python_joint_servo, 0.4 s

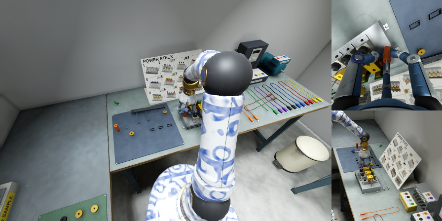R joints 11 23 1 107 -2 48 -46, 498 -83 91, 3 -2 -100, 81 59 1, 21, tips 0 -18 146, 15 10 147, -17 9 147. Torso joints 523. Base. Camera 16 135 690, 64 -13 -76, -20 -98 0
arm.servo_j([0.193, 0.407, 0.016, 1.868, -0.026, 0.834, -0.794])
arm.gripper.move(0.021)
arm.move_thumb(0.000, -0.018, 0.146)
arm.move_index(0.015, 0.010, 0.147)
arm.move_middle(-0.017, 0.009, 0.147)
torso.move(0.523)
base.move(0.000, 0.000, 0.000)

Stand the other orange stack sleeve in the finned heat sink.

arm.servo_j([0.194, 0.395, 0.017, 1.861, -0.026, 0.853, -0.795])
arm.gripper.move(0.023)
arm.move_thumb(0.000, -0.019, 0.146)
arm.move_index(0.017, 0.011, 0.147)
